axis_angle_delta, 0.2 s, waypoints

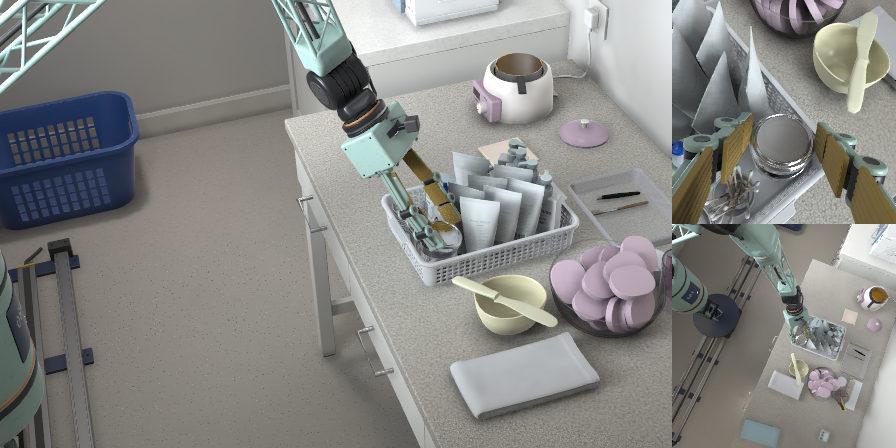R 914 16 873, 43 -39 -82, -67 -74 1, 73. Camera 377 -1449 2098, 18 77 -61, 96 -27 -7

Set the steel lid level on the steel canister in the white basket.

position: -0.2 0.1 -0.2; rotation: 0.80 -0.59 0.10 0.2; gripper: 6.0
